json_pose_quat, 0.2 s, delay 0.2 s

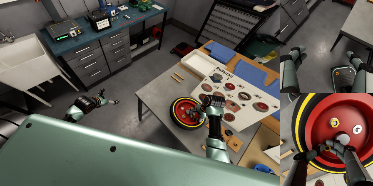R 429 -298 89, 0 0 -100, 90 44 0, 6, tips 0 -12 145, 12 7 146, -12 15 147. L 402 301 151, 60 -11 -79, -18 -98 0, 107, tips 0 63 145, 12 -61 147, -12 -62 147. Base. Camera 117 18 797, 50 12 -86, 23 -97 0
{"right": {"position": [0.429, -0.298, 0.089], "rotation": [0.001, -0.529, -0.848, 0.001], "gripper": 0.006, "thumb": [0.000, -0.012, 0.145], "index": [0.012, 0.007, 0.146], "middle": [-0.012, 0.015, 0.147]}, "left": {"position": [0.402, 0.301, 0.151], "rotation": [0.030, 0.942, -0.083, 0.324], "gripper": 0.107, "thumb": [0.000, 0.063, 0.145], "index": [0.012, -0.061, 0.147], "middle": [-0.012, -0.062, 0.147]}, "base": [0.000, 0.000, 0.000]}

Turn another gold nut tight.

{"right": {"position": [0.431, -0.298, 0.089], "rotation": [-0.001, -0.856, -0.518, 0.002], "gripper": 0.000, "thumb": [0.000, -0.004, 0.141], "index": [0.012, 0.001, 0.143], "middle": [-0.012, 0.006, 0.144]}, "left": {"rotation": [0.030, 0.942, -0.083, 0.323], "middle": [-0.012, -0.062, 0.146]}}
